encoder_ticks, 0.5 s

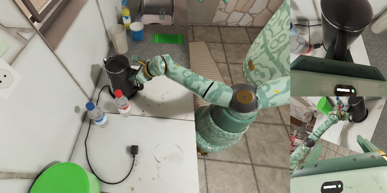R joints 76 49 -47 136 -128 90 33, 393 -88 450, 47 61 -64, 51 -78 -36, 110. L joints 63 10 -63 52 49 -49 -142, 707 78 168, 70 -23 -67, -32 -95 -1, 24. Torso joints 481. Camera 566 522 724, 10 -51 -86, -99 -12 -4
2912,2605,1509,3597,586,3068,2424,110,2763,2166,1327,2636,2605,1489,432,24,481

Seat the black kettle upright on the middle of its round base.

2912,2606,1509,3599,586,3069,2426,110,2741,2169,1323,2626,2562,1552,436,0,481
